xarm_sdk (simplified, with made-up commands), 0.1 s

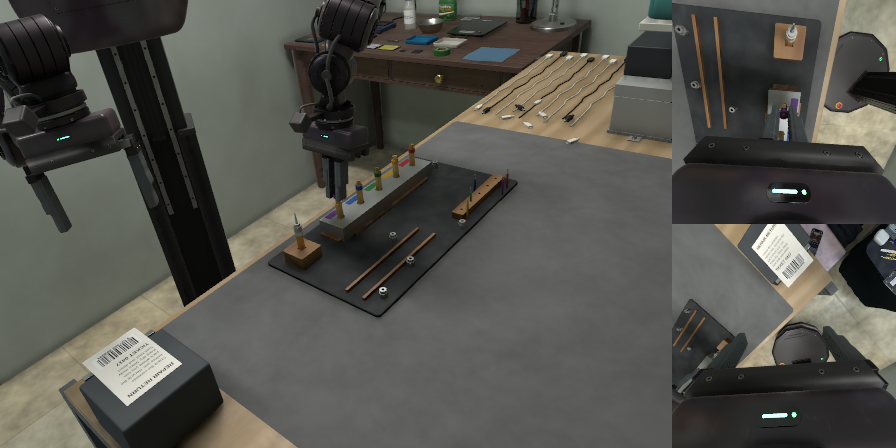R 460 -52 221, 16 7 -99, -16 -98 -10, 110. L 348 288 88, 8 -14 -99, -86 -51 0, 11. Base. Camera 1133 91 539, -82 20 -54, 31 94 -13
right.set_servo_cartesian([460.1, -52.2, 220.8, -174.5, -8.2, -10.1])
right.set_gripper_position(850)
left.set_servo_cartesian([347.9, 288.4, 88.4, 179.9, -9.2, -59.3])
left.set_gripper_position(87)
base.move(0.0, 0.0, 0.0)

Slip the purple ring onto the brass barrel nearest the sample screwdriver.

right.set_servo_cartesian([460.3, -52.5, 220.5, -174.4, -8.1, -10.1])
left.set_servo_cartesian([351.2, 282.5, 86.7, 179.9, -2.9, -59.3])
left.set_gripper_position(0)
base.move(0.0, -0.1, 0.0)
